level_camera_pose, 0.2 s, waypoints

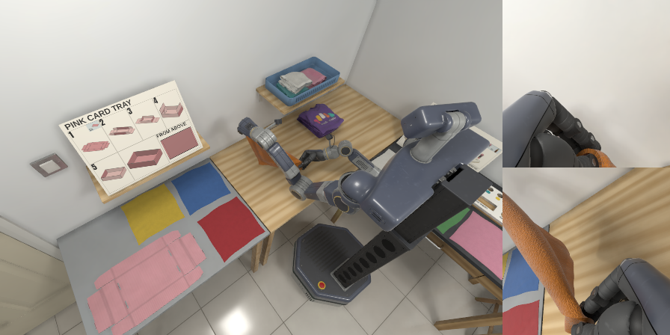R 269 1045 766, -74 33 -58, -43 43 79, 0, tips 14 36 125, 20 50 125, 4 50 127, -12 47 122, -28 49 109. L 7 911 886, -4 86 50, 67 40 -63, 0, tips 15 -37 125, 21 -51 126, 4 -49 125, -13 -47 122, -27 -49 110. Base. Camera 1225, 2 81 58, 100 -2 0
R567761442426533442457543579000t500500500i500500500m500500500r500500500l500500500 L502728472496586550567540437000t500500500i500500500m500500500r500500500l500500500 B500500500

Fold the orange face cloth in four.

R569758439430533437454547576000t502523492i500489497m500492496l500501500 L501731471500584554570539440000t502479492i498513495m500505498
